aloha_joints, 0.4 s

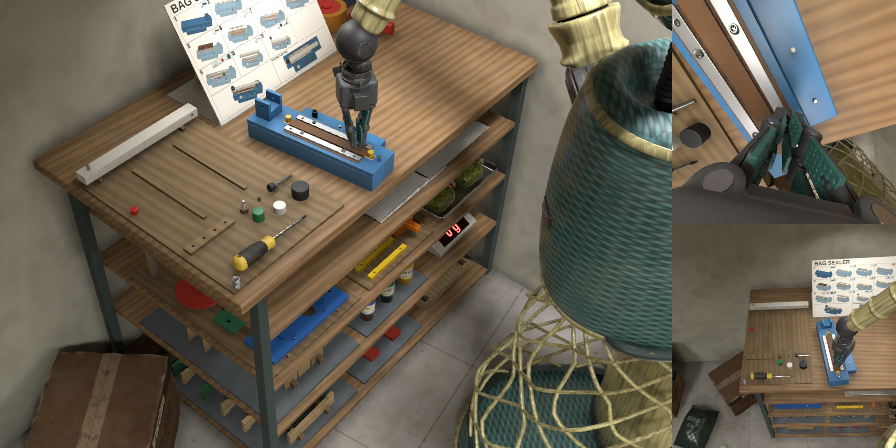R joints 157 29 -5 130 -44 -31 -78, 533 -360 83, -1 6 -100, -98 -20 0, 7. Torso joints 578. Base. Camera 601 1131 1276, -1 -71 -70, -100 1 0
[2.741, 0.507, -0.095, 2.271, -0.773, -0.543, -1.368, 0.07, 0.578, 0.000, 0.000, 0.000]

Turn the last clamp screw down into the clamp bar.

[2.713, 0.315, -0.191, 2.276, -0.404, -0.389, -0.779, 0.00, 0.578, 0.000, 0.000, 0.000]
